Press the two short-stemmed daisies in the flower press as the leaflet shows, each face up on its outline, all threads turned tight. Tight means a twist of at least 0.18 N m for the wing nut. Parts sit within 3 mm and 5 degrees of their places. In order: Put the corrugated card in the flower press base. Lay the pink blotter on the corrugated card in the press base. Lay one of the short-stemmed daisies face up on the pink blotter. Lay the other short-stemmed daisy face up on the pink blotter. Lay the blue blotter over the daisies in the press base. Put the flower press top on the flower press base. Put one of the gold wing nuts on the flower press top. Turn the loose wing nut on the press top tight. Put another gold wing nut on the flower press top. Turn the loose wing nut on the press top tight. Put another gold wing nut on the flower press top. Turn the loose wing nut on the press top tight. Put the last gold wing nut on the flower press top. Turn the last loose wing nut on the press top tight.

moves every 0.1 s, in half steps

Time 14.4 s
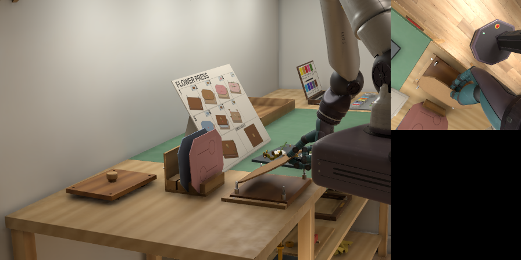C512 R558600620419545537541589481000t515540625i524555626m506554625r490542556l478542551e570470575

R502534499
R510534497
R510534493
R513534494
R513532494
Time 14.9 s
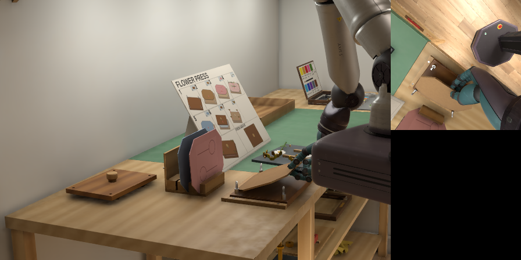C512 R559607620419545537542589482000t515540625i524555626m506554626r490542556l478542551e569476581

R511526494
R507518496
hold
hold
R501500497
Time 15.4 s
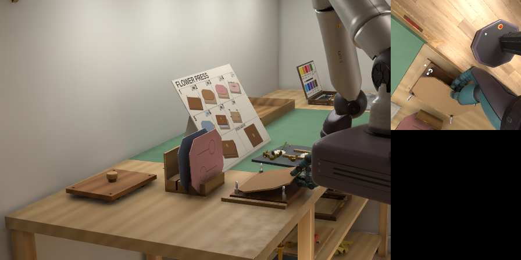C512 R560611620419545537542589482000t515540624i524555626m506555626r490542556l478542551e569479584

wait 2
R500500500t502515494i498492497m499492496
Rt503527487i497486493m499486492r500500501l501500501
Rt506538478i495480490m498480488
R500498500t504529485i496484493m498485491
Rt501510496i498495498m498494497r500500499l500500499
Rt499498500i499501500m499501500
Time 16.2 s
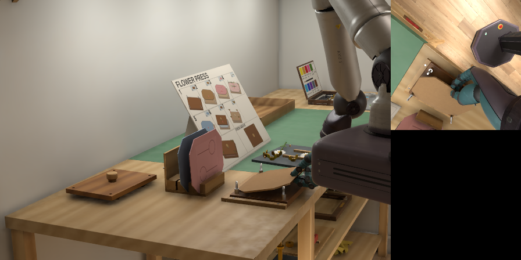C512 R560611620419545537542589482000t516542624i524555626m509555626r490542557l479542552e569479584

Rt499496500i500503500m498503500
Rt500496500i500504500m500504500
Rt500497500m499503500
Ri500501500r500499502l500499501
Rt500498500m499500500r500499504l501497503
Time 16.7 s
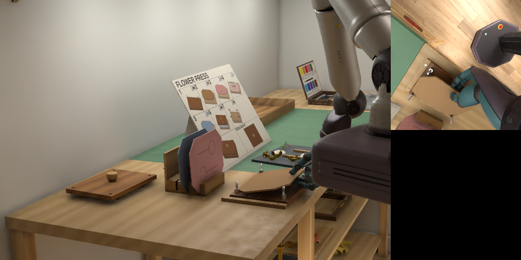C512 R560611620419545537542589482008t515536624i524559626m507559626r490542556l478541551e569479584

Rl501498505
hold
Rr500500502
Rr500500502
hold
hold
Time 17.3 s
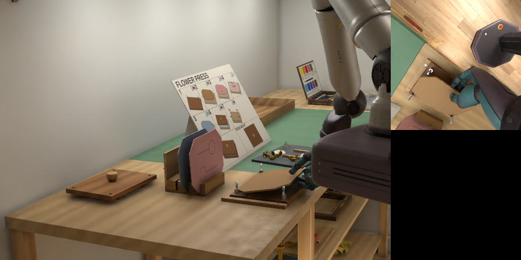C512 R560611620419545537542589482009t515535624i524559626m506559626r490541562l479539556e569479584

R529504485
R556506472499500498500
R575496464491500484500
R567478466487500473500r500499501l500500501
R543456478487500473500r500500502l500500502
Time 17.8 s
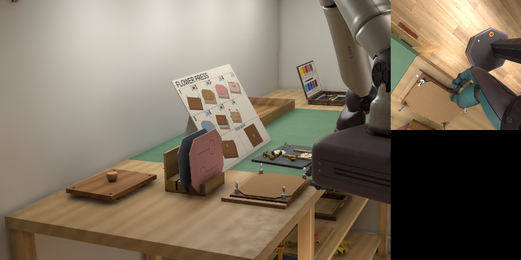C512 R571610615423554535549584478009t515535624i524559625m506559626r490540563l479539557e571477583

R521440487r500500502e483446434
R510430497r500500502l500500502e491446432
R504430499r500500502
R502450499
Rr500500501
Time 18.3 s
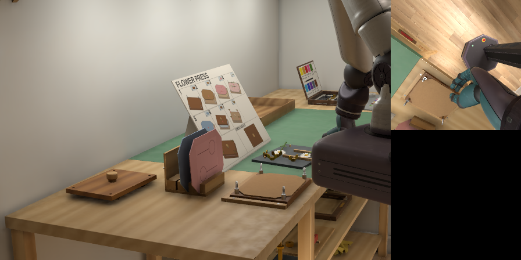C512 R573598614427559534554581476009t515535624i524559625m506559626r490541565l478539559e570467570

hold
hold
R502498499
hold
B500496501
B502484505
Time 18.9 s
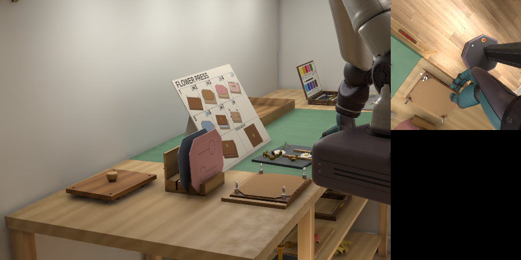C512 R573598614427559534554581477009t515535624i524559625m506559626r490541566l478539559e570466570

B504467510
B505454513
B506448515
B506451514
B504462511
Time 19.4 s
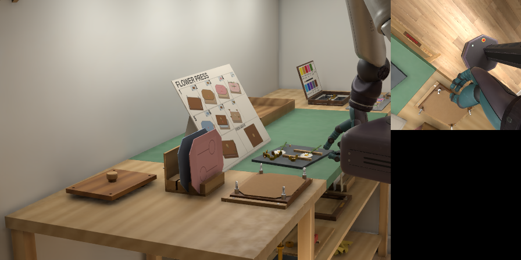C512 R585598631425559530555581479009t515535624i524559625m506559626r490541566l478539559e582466585

B502479506
hold
hold
hold
hold
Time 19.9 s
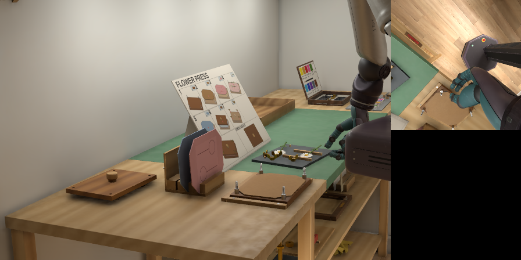C512 R585598633425559530555581480009t515535624i524559625m506559626r490541566l478539559e585466588

hold
hold
hold
hold
R497476499502496499500t500497501i500502500m500502500
R492456501504490499500
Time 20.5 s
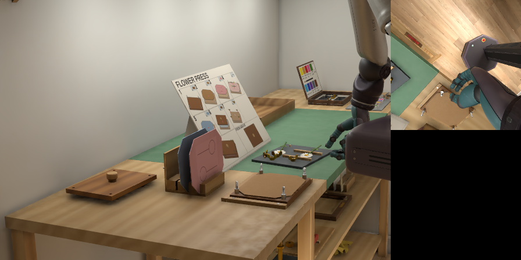C512 R585597633425559529555581480010t515535624i524559625m506559626r490541566l478539559e585466588

R472450505513472494500t500498500
R452458507520454491500
R434470510526440490500
R426476511529432487500
R422478512531430486500
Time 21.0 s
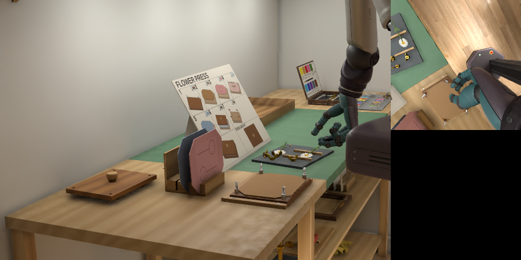C512 R575589634421560513562578509013t515533624i524561626m506561626r490541566l478539559e585461579

R421478510531428486500
R421478510532428488500
R423480508532428488500
R423480508532430488500
R422480504531430486500
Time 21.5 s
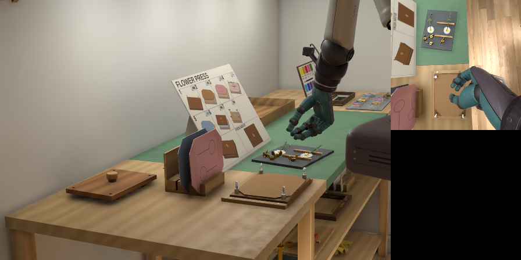C512 R559586635428568488552565556013t515533624i524561626m506561626r490541566l478539559e585459576

R422478504531430486500
R422480504529430487500
R423480503530430488500
R423482501530428488500
R423480501532428488500e489504499
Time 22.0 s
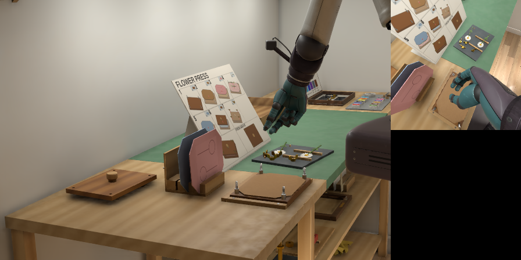C512 R543582635446579471520546587013t515533624i524561626m506561626r490541566l478539559e583459575

R425480501532430488500
R424482499532430488500
R426482498531430486500
R426482498531430486500
R426482498532430488500
